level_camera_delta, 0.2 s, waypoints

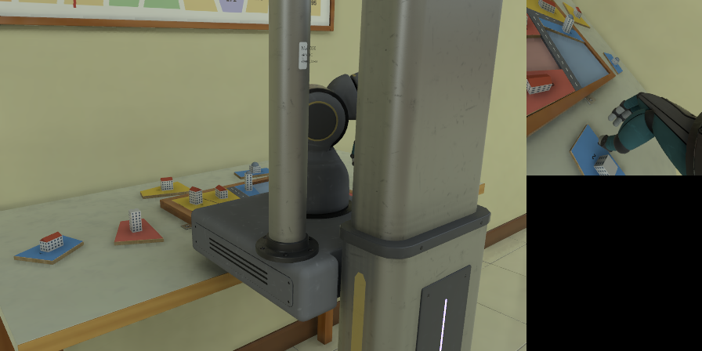R 267 313 1205, -1 100 0, -68 -1 73, 27, tips 13 19 105, 17 59 105, 4 59 105. Base. Camera 378, 0 27 96, 100 0 0

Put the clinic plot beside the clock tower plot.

R542506507500517499501t500500500i500500500m500501501 B500500500
